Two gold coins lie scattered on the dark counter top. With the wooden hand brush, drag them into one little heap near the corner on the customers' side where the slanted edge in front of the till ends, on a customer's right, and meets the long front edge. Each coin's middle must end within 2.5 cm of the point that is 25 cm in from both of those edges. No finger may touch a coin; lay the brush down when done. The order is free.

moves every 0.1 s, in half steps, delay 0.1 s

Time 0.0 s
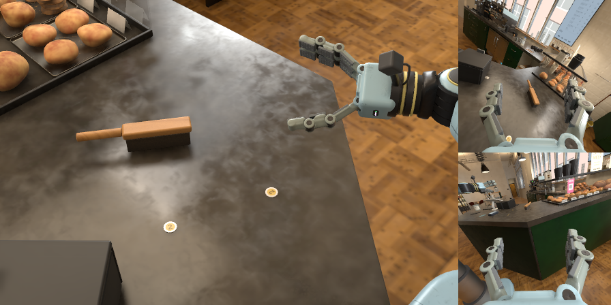C546 R653668573409507459460512591104e728635526 L523633412403507523518458589104e597618322

hold
L489506505501498497500
L471518513503494492500
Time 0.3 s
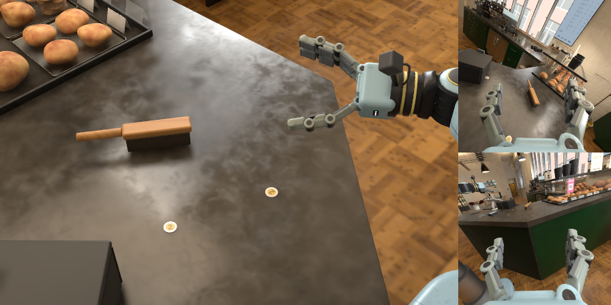C546 R653667573409507459459512591104e728635526 L522633412403508523518458589104e597618322

L445532524504486485500
L422542540504482479500
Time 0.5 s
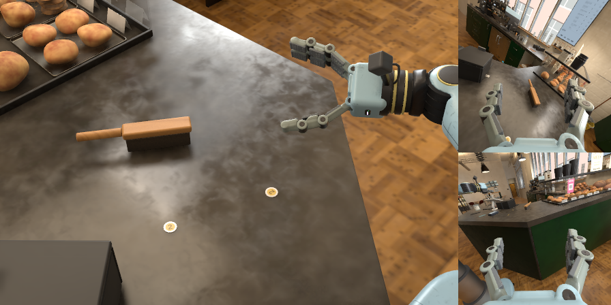C546 R653668573409507459460512591104e728635526 L519635413403511520513456589104e598623325

L409546552502480475500
L404548561500482474500
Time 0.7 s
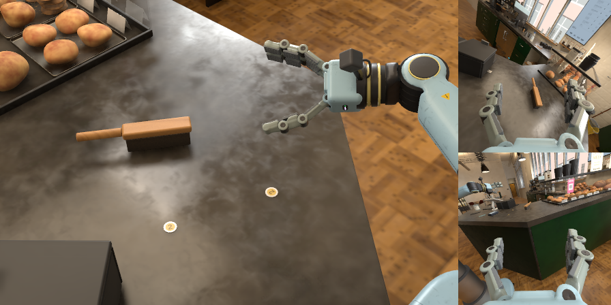C546 R653668573409507459460512591104e728635526 L510640418402518513503455589104e600634336

L405550563495484469500
L409550566490486467500
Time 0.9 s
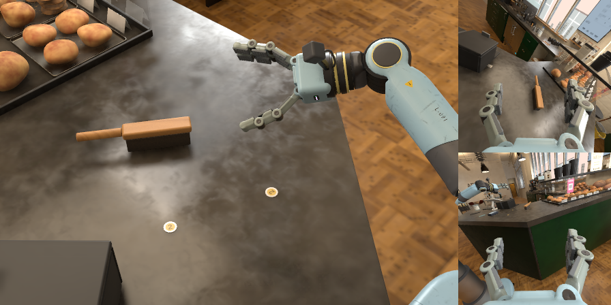C546 R653668574409507459460512591104e728635526 L500645424404527506493456589104e598644352

L412548569484490463500
L415548571480492459500
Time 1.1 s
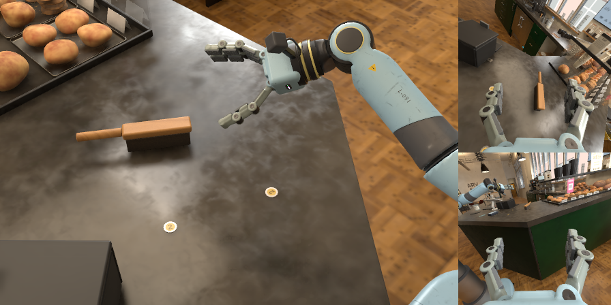C546 R653668573409507459460512591104e728635526 L490651431408539499483461591104e593648368

L417546575476498456500
L419544579473506453500
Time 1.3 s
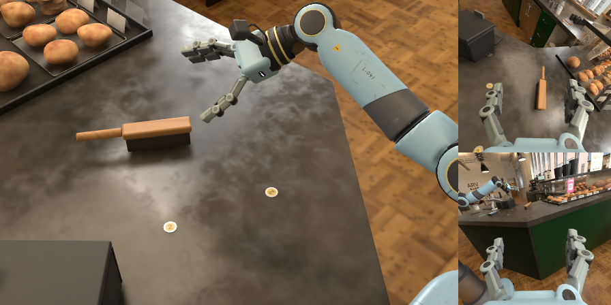C546 R653668574409507459460512591104e728635526 L482656439415552493476471593104e586647384

L426538576474512455500
L434532570479518457500
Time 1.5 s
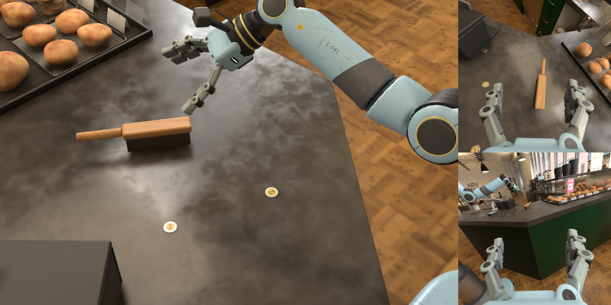C546 R653668574409507459460512591104e728635526 L473661447424564490475485596104e578641399

L451522554485518465500
L470510537492514477500
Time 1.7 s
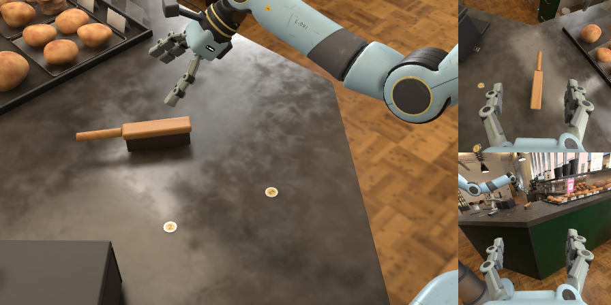C546 R652668574409507459460512591104e728635526 L467664454434574489479496598104e570632411

L488504518497510488500
L496500506
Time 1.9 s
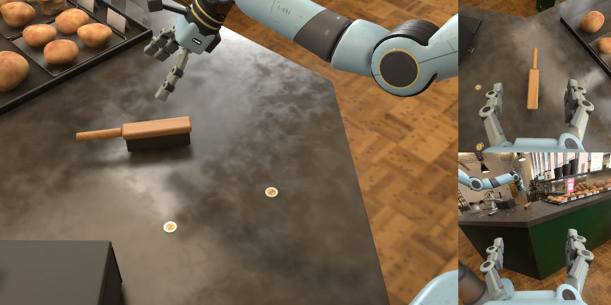C546 R652668574409507459460512591104e728635526 L464665458438578489483500599104e565624417

L499500498
hold
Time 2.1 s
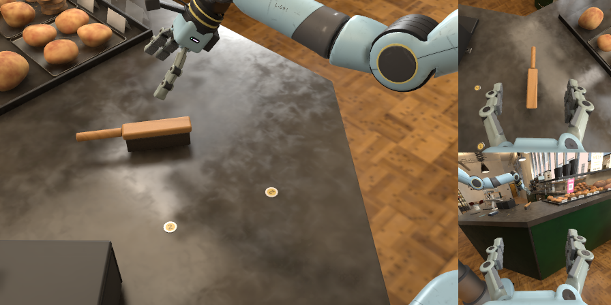C546 R653668574409507459460512591104e728635526 L464665458439579490484500599104e564623418

hold
hold
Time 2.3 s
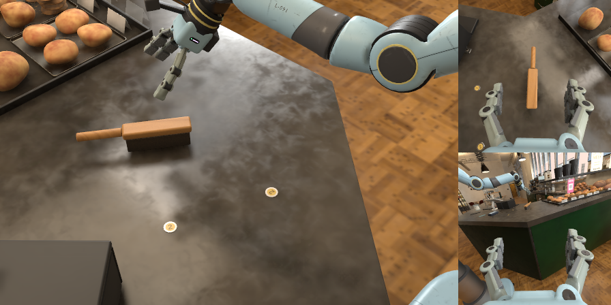C546 R653668574409507459460512591104e728635526 L464665458439579490485500599104e564623418

hold
L501498497
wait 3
R502504499 L499504498
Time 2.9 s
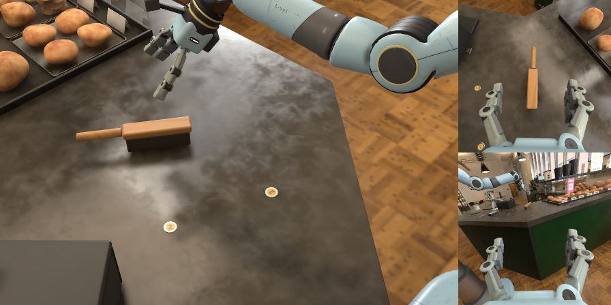C546 R653668574409507459459512591104e728635526 L464665458439579490484500599104e564623418

R502516499e502518499 L499516498e498516501
R500534500e502536499 L502534499e498534501
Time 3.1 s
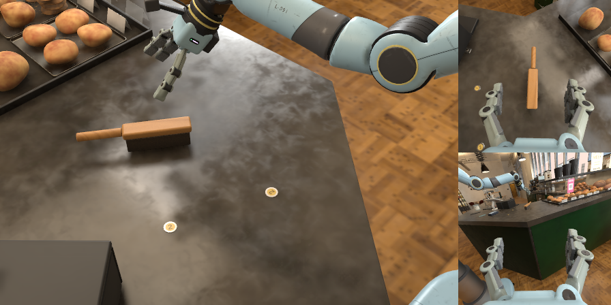C546 R653668574409507459460512591104e728635526 L464666458439579490484500599104e564623418

R500550500e498546501 L502550499e501546502
R500554500e492544501 L500554500500500500500e501544502
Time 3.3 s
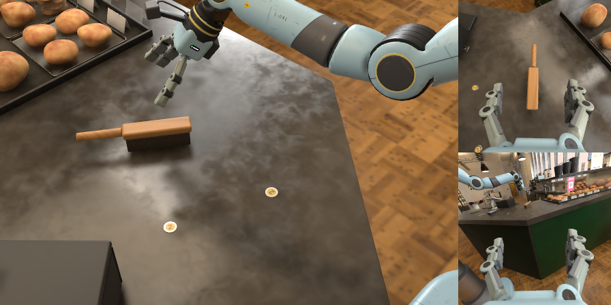C546 R653673574409507459460512591104e728639526 L464670458439579490484500599104e564626418

R500546500e496544502 L500546500e499542503
R499542498e500544500 L500542500e500544500
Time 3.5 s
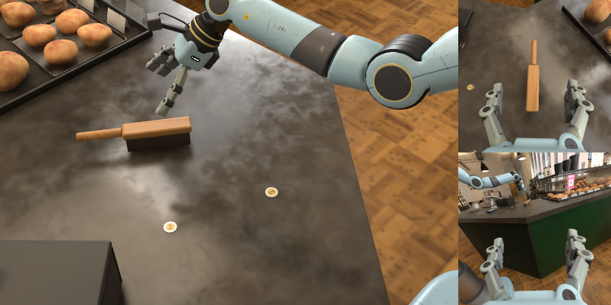C546 R653679574409507459460512591104e727643527 L464676458439579490484500599104e564631418

R500540500e502544499 L502538499e500544500
R502540499e504544498 L502540499e500544500
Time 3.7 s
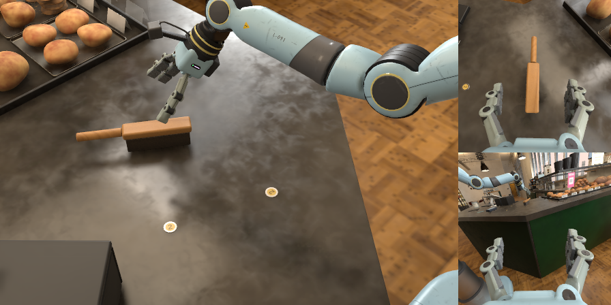C546 R653683573409507458459512591104e727648527 L464680458439579490484500599104e564635418

R500528500e510542498 L500530500e498542501
R500514500e510526498 Le498524501
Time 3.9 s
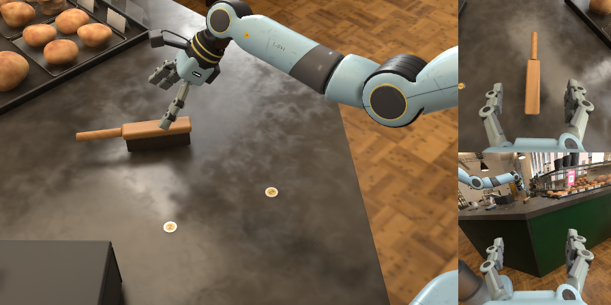C546 R653687573409507459459512591104e727652527 L464684458439579490484500599104e564640418

hold
hold
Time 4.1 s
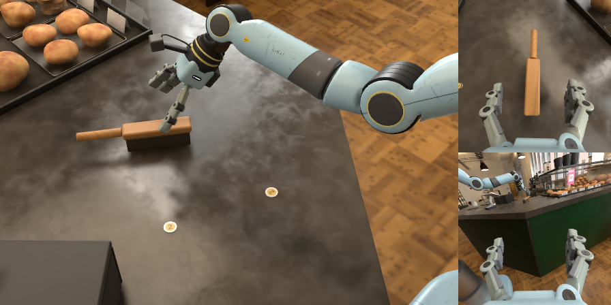C546 R652688574409507459460512591104e728656526 L464685458439579490484500599104e564643418

hold
hold
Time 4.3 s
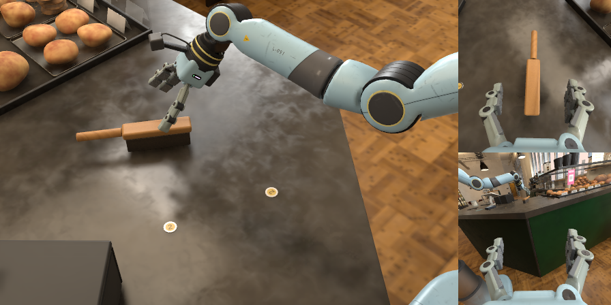C546 R653688574409507459460512591104e728655526 L464685458439579490484500599104e564643418

hold
hold
hold
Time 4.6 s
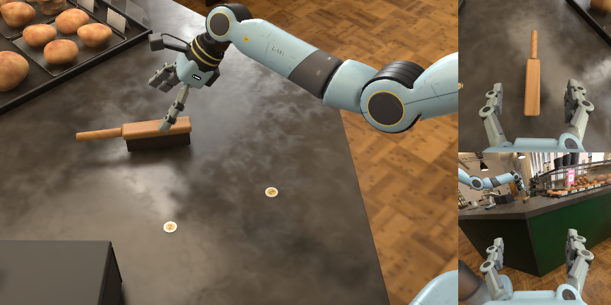C546 R653688574409507459460512591104e728655526 L464685458439579490484500599104e564643418

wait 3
L497520497500500500478
L493540494
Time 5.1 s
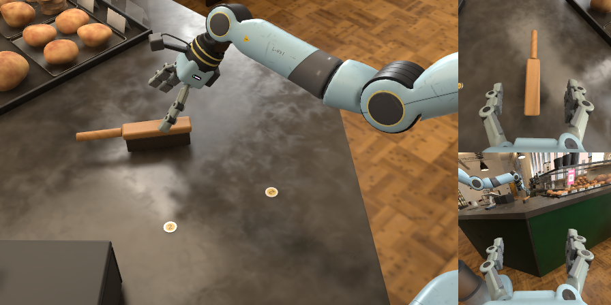C546 R653688574409507459460512591104e728655526 L464685458439579490484500599104e564643418

L491558495
L492560497
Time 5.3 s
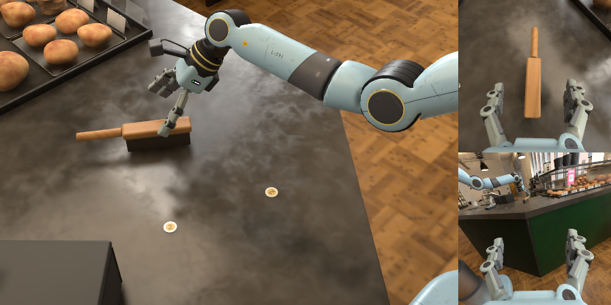C546 R653688574409507459460512591104e728655526 L463689457439579490484500599098e564643418

L497550497
L499530498
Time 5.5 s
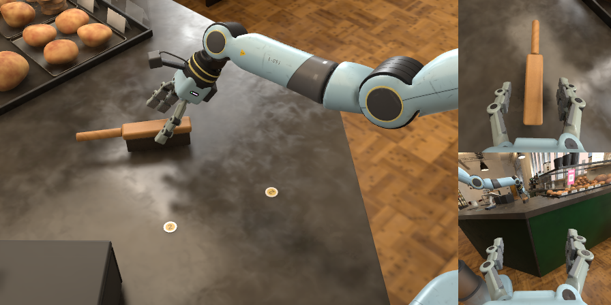C546 R653688574409507459460512591104e728655526 L462696457439579490484500599082e563641419

L502512499
hold
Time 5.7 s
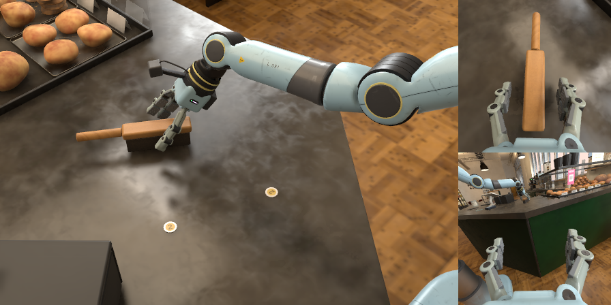C546 R653688574409507459460512591104e728655526 L462699457439579490484500599082e563641420

hold
hold
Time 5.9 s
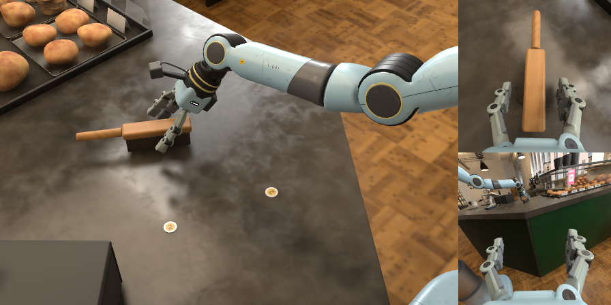C546 R653688574409507459460512591104e728655526 L462700457439579490484500599082e563641420

L500500500500500500460
L500498500500500500460
L500498500500500500460
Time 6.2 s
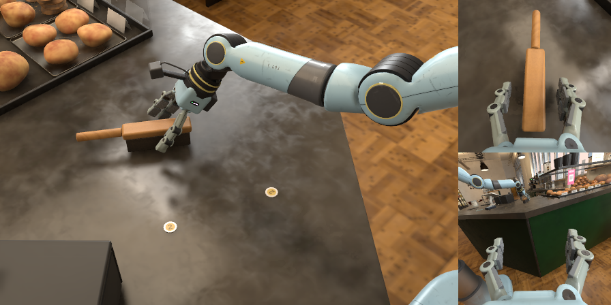C546 R653688574409507459460512591104e728655526 L462700457439579490484500599082e563641420

L500498500500500500460
L500500500500500500460
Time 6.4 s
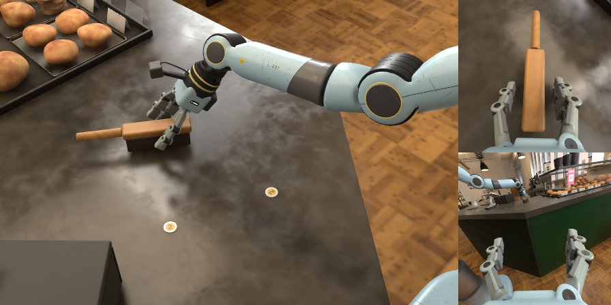C546 R653688574409507459460512591104e728655526 L462700457439579490484500599063e563641420

L500500500500500500460
L502500499500500500464
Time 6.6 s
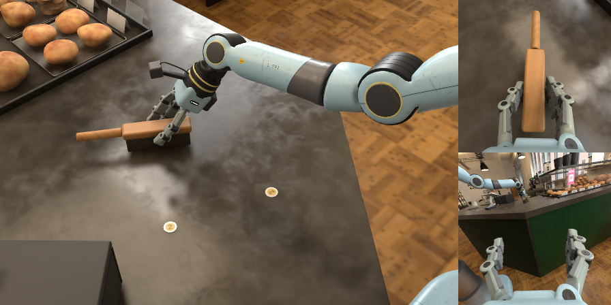C546 R653688574409507459460512591104e728655526 L462700457439579490484500599036e563641420

hold
L502490490500502500500
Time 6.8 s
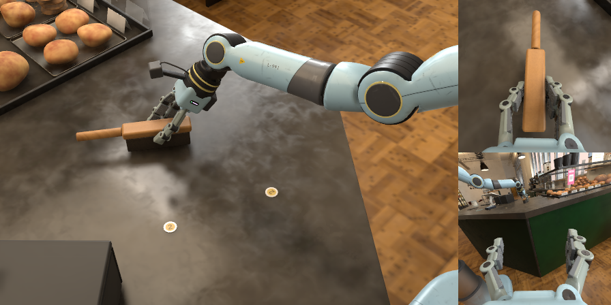C546 R653688574409507459459512591104e728655526 L462700457439579490484500599035e563641420

L505472476500504500500
L508466444500510500500
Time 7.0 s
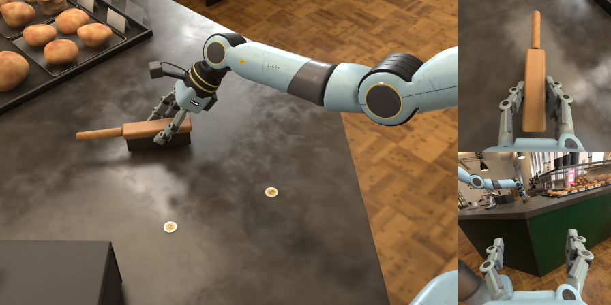C546 R653688574409507459460512591104e728655526 L463699456439579490485500599035e563642419

R501498497 L514476407500516500500
L517490379500522500500
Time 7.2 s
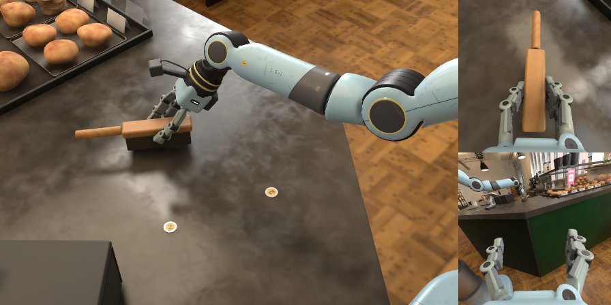C546 R653688574409507459459512591104e728655526 L463696452439579492488500599035e565647413

L520496369500526500500
L522498369500526500500
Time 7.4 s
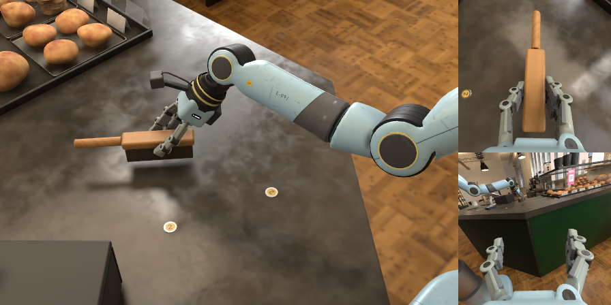C546 R653688574409507458459512591104e728655526 L465694440438579497495500600035e567653398

L522500370500526500500
L522500370500526500500
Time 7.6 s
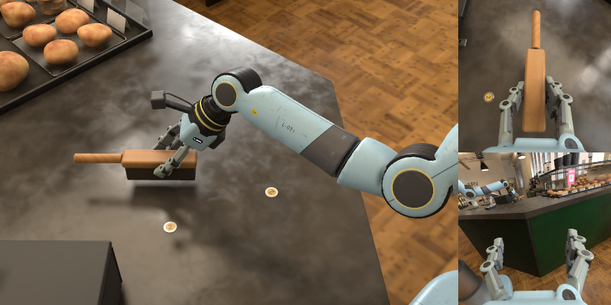C546 R653688573409507458459512591104e728655526 L467694426438579503504500600035e568654380

L522500370499526498500
L520504376499524498500
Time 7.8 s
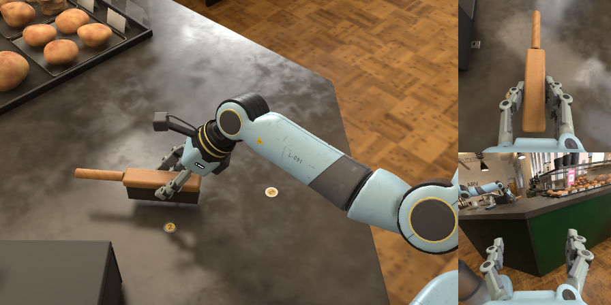C546 R653688574409507458459512591104e728655526 L469695413438578508513500599035e569651362

L519516387499522498500
L515524415500516500500
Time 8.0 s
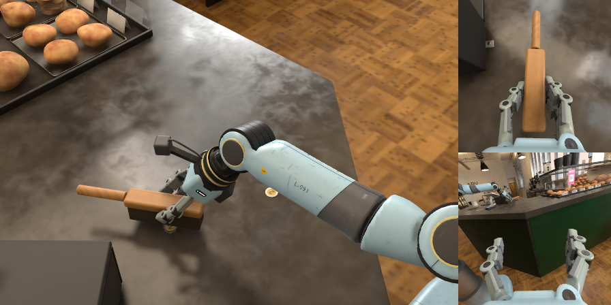C546 R653688573409507458459512591104e728655526 L471695400440579513522500598035e570642346

L507526451500508500500
L503520481500504500500
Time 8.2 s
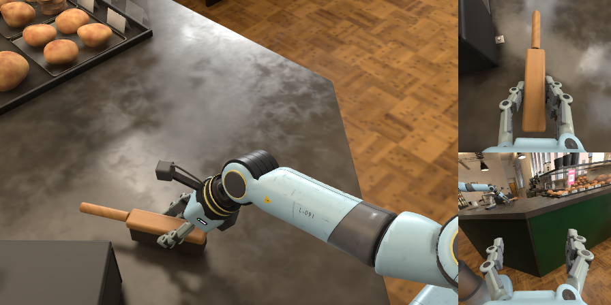C546 R653688573409507459459512591104e728655526 L473697391441579517528500596035e571634337

L500512496
hold
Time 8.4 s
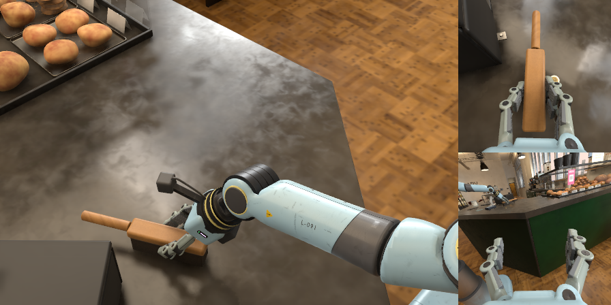C546 R653688573409507459460512591104e728655526 L473699389441578519530500596035e571633336

hold
hold
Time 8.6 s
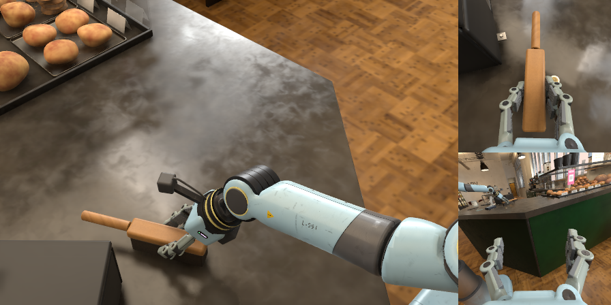C546 R653688574409507459459512591104e728655526 L473699389440578519530500595035e571633336

L506506515
L513504536
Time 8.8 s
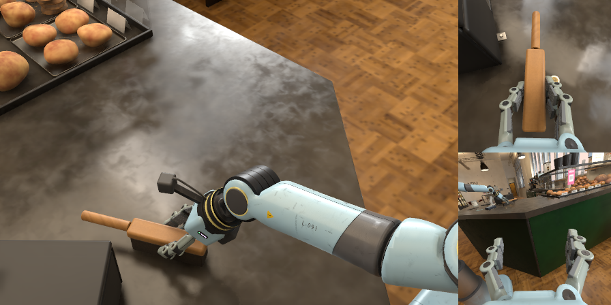C546 R653688574409507459459512591104e728655526 L473699389440578518530500595035e571633336

L521504563
L525504583
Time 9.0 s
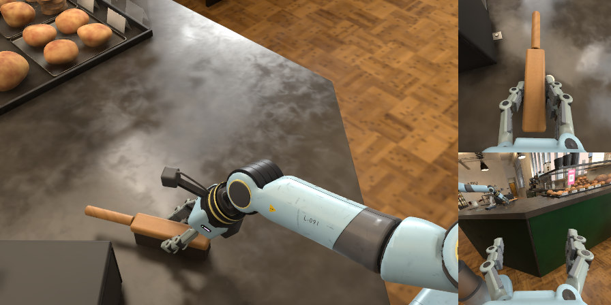C546 R653688573409507459459512591104e728655526 L475699393440578518530500596035e572635337

L527504593
L529504597
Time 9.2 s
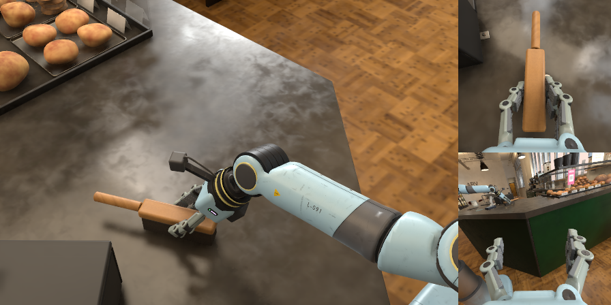C546 R653688573409507459460512591104e728655526 L477699402441578518530500595035e573641342

L529504597
L529504597
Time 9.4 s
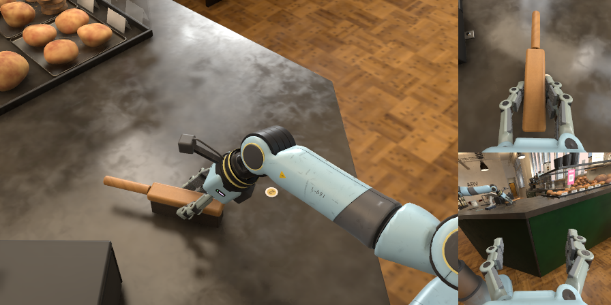C546 R653688573409507459460512591104e728655526 L480700412441578518530500595035e574647348

L529504597
L528504595
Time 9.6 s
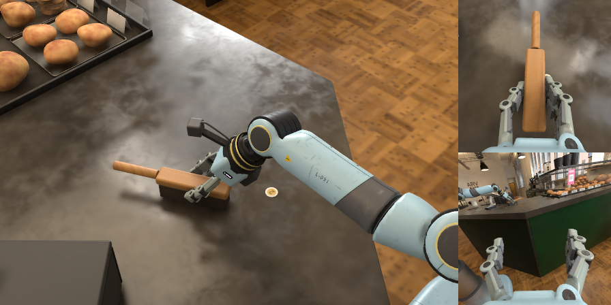C546 R653688573409507459460512591104e728655526 L483700421441578518530500595035e576653356

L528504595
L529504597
